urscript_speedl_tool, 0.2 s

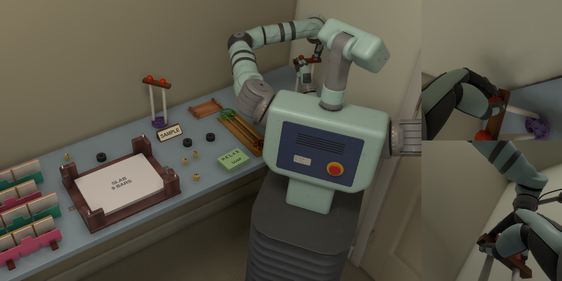R 354 1022 1654, -22 -2 97, 4 -100 -1, 2, tips 14 28 104, 13 47 106, 6 38 52. L 430 1004 1663, -5 100 1, -44 -1 -90, 11, tips 17 -28 104, 20 -49 105, 5 -53 105. Base. Camera 1221, 0 66 75, 100 0 0

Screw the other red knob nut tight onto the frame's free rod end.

speedl(in_tool([0.002, 0.000, -0.002, 0.00, 0.02, -0.02]), a=5) # right
rq_move(255) # right
set_thumb([0.000, 0.000, 0.000]) # right
set_index([0.000, 0.000, 0.000]) # right
set_middle([0.000, 0.000, 0.000]) # right
speedl(in_tool([-0.002, 0.001, 0.000, 0.00, 0.00, 0.00]), a=5) # left
rq_move(255) # left
set_thumb([-0.002, 0.008, 0.001]) # left
set_index([0.000, 0.000, 0.000]) # left
set_middle([0.000, 0.000, 0.000]) # left
set_base([0.000, 0.000, 0.00])
